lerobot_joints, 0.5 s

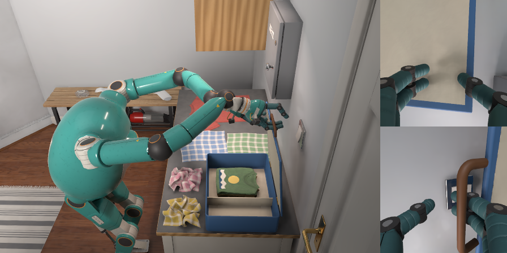R joints 125 50 -74 62 57 -58 -130, 805 -151 433, 91 1 -42, -42 0 -91, 23, tips 0 -21 145, 12 18 146, -12 19 146. L joints 119 39 -75 78 -145 63 165, 757 -4 346, 94 -10 -33, 10 99 -1, 40, tips 0 29 145, 12 -28 146, -12 -29 147. Torso joints 420. Base. Camera 553 -1212 1187, -7 80 -59, 100 6 -4
{"right_j1.pos": 124.9, "right_j2.pos": 49.5, "right_j3.pos": -73.7, "right_j4.pos": 62.1, "right_j5.pos": 57.0, "right_j6.pos": -57.8, "right_j7.pos": -130.2, "right_grip.pos": 18, "right_thumb_x.pos": 0.0, "right_thumb_y.pos": -21.3, "right_thumb_z.pos": 145.4, "right_index_x.pos": 11.5, "right_index_y.pos": 18.4, "right_index_z.pos": 145.7, "right_middle_x.pos": -11.5, "right_middle_y.pos": 18.6, "right_middle_z.pos": 146.0, "left_j1.pos": 118.5, "left_j2.pos": 38.7, "left_j3.pos": -74.8, "left_j4.pos": 77.5, "left_j5.pos": -145.1, "left_j6.pos": 62.9, "left_j7.pos": 164.9, "left_grip.pos": 32, "left_thumb_x.pos": 0.0, "left_thumb_y.pos": 28.7, "left_thumb_z.pos": 145.2, "left_index_x.pos": 11.5, "left_index_y.pos": -27.9, "left_index_z.pos": 146.4, "left_middle_x.pos": -11.5, "left_middle_y.pos": -29.1, "left_middle_z.pos": 147.0, "t1.pos": 420.0, "forward.pos": 0.0, "left.pos": 0.0, "turn_left.pos": 0.0}

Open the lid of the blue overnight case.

{"right_j1.pos": 124.7, "right_j2.pos": 51.8, "right_j3.pos": -73.7, "right_j4.pos": 67.2, "right_j5.pos": 55.9, "right_j6.pos": -59.6, "right_j7.pos": -127.4, "right_grip.pos": 24, "right_thumb_x.pos": 0.0, "right_thumb_y.pos": -21.4, "right_thumb_z.pos": 145.4, "right_index_x.pos": 11.5, "right_index_y.pos": 26.9, "right_index_z.pos": 147.7, "right_middle_x.pos": -11.5, "right_middle_y.pos": 24.4, "right_middle_z.pos": 147.0, "left_j1.pos": 119.1, "left_j2.pos": 36.6, "left_j3.pos": -75.5, "left_j4.pos": 70.7, "left_j5.pos": -143.6, "left_j6.pos": 58.8, "left_j7.pos": 158.7, "left_grip.pos": 32, "left_thumb_x.pos": 0.0, "left_thumb_y.pos": 29.1, "left_thumb_z.pos": 145.5, "left_index_x.pos": 11.5, "left_index_y.pos": -28.0, "left_index_z.pos": 147.0, "left_middle_x.pos": -11.5, "left_middle_y.pos": -27.9, "left_middle_z.pos": 146.9, "t1.pos": 419.6, "forward.pos": 0.0, "left.pos": -0.2, "turn_left.pos": 0.0}
